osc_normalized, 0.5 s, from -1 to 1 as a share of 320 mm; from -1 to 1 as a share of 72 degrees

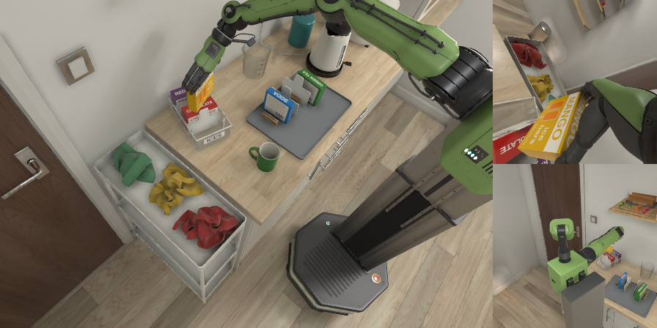R 400 -717 293, 22 -35 -91, 86 51 1, 96, tips 16 -21 117, 21 117 117, 4 116 120, -12 113 118. Base. Camera 801 -50 1049, -37 -36 -85, -80 59 10

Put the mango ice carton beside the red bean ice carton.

[-0.042, -0.204, 0.023, -0.001, -0.004, -0.394, -1.00, 0.000, 0.000, 0.000, 0.000, 0.000, 0.000, 0.000, 0.000, 0.000, 0.000, 0.000, 0.000, 0.000, 0.000, 0.000]
